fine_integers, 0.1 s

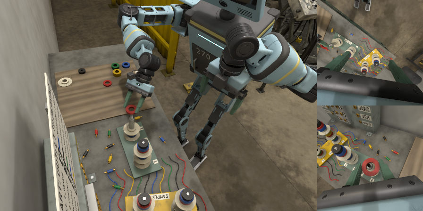R 604 -38 1022, 62 18 -77, 29 -96 0, 48. L 507 269 1258, 0 0 -100, 0 100 0, 110. Base. Camera 1015 463 1755, -51 -44 -74, -72 69 9
60443,-3765,102167,-28318,-4121,-10314,4796,50694,26874,125843,12,31407,-24,11000,0,0,0

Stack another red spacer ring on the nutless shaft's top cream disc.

61167,-2814,101862,-28270,-4118,-10383,3798,50634,26810,125923,13,31400,-27,11000,1,8,-1
